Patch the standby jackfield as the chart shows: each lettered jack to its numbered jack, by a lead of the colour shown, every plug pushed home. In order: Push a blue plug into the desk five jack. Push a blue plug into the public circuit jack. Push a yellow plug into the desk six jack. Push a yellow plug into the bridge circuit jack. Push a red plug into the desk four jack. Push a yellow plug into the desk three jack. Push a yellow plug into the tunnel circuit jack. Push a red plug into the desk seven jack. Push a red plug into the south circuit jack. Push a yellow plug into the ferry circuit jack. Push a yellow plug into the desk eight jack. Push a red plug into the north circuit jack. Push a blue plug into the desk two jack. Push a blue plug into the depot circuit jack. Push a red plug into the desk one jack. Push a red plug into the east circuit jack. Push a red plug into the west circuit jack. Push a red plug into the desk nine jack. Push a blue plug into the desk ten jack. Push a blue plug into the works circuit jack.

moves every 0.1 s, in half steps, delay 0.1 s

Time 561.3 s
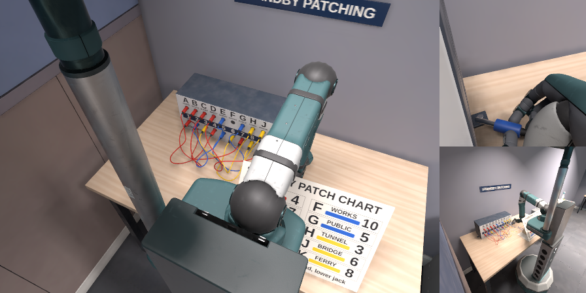C549 R559737434479575562595500532003t516533606i519557609m506545564e547611394

R486432453478522537500t502512493i505481486
R477432447473528545500t502514491i505479483
R472432445471532547500t502517490i505477482
R463432445468534544500t503519488i506476479
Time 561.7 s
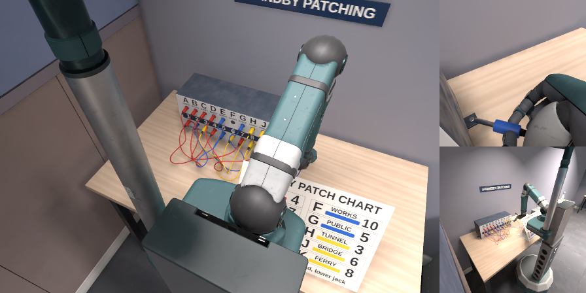C549 R556723424469577555595527515003t516533607i518556610m506545562e543588384

R448432450466534544500
R430434461464530540500
R412440478466520532500i506476480
R398448491470514524500
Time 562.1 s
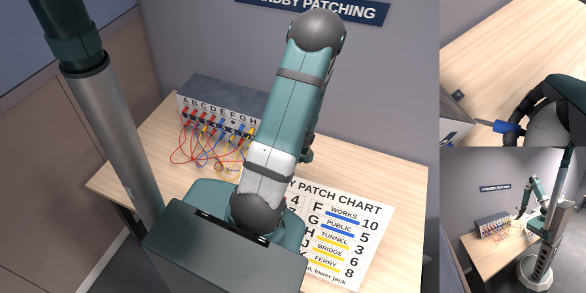C549 R545708413457577546581555483003t516533607i519556609m506545562e531568369

R388456504475510518500
R385468515484510512500
R385482529498514509500
R384494539509518505500
